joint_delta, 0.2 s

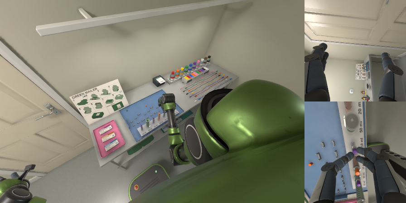R joints 26 -1 113 9 -80 153, 456 -405 136, -11 -12 -99, -99 1 11, 4, tips 0 -11 145, 12 11 147, -12 8 145. L joints 34 -12 143 0 -80 0, 467 483 388, 83 56 0, 0 0 -100, 126, tips 0 75 145, 12 -74 147, -12 -74 147. Torso joints 750. Base. Head -33 52. Camera 95 -41 899, 52 -34 -78, -55 -84 0

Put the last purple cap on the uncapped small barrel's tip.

R500498493501510498496t500502499i500495498m500500500 B500500500
